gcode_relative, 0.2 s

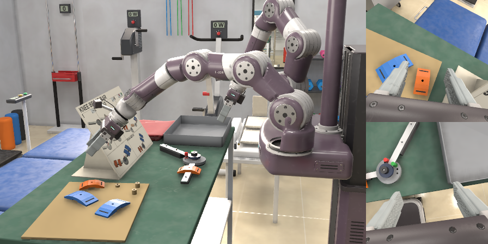R 320 -354 164, 42 -1 -91, 0 -100 0, 94. L 706 94 151, 65 26 -71, 38 -93 1, 68. Base. Camera 89 1379 614, 22 -94 -26, -98 -22 -2

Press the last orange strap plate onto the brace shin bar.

T1 G91 G1 X0.1 Y0.2 Z-20.0
T2 G91 G1 X0.2 Y0.1 Z-19.0
